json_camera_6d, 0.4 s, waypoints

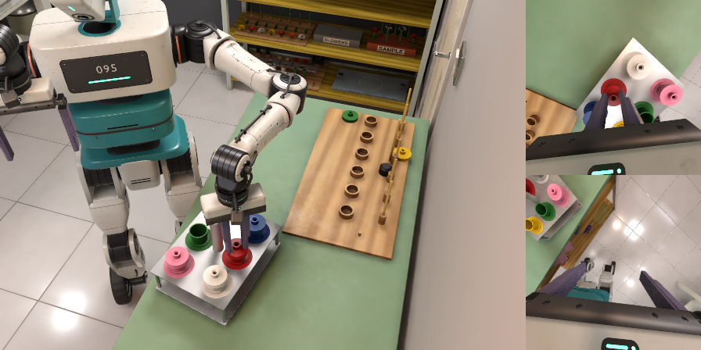R -483 -58 1093, 1 70 72, -98 16 -14, 128. L -60 158 1140, 1 70 72, -95 22 -20, 27. Base. Camera 1055, -1 -70 -72
{"right": {"position": [-0.483, -0.058, 1.093], "rotation": [0.214, 0.700, -0.682, -0.977, 0.159, -0.144], "gripper": 0.128}, "left": {"position": [-0.060, 0.158, 1.140], "rotation": [0.300, 0.682, -0.667, -0.954, 0.220, -0.204], "gripper": 0.027}, "base": [0.000, 0.000, 0.000]}

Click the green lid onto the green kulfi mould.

{"right": {"position": [-0.484, -0.058, 1.093], "rotation": [0.214, 0.699, -0.683, -0.977, 0.159, -0.144], "gripper": 0.128}, "left": {"position": [-0.060, 0.152, 1.136], "rotation": [0.303, 0.678, -0.669, -0.953, 0.223, -0.206], "gripper": 0.029}, "base": [0.000, 0.000, 0.000]}
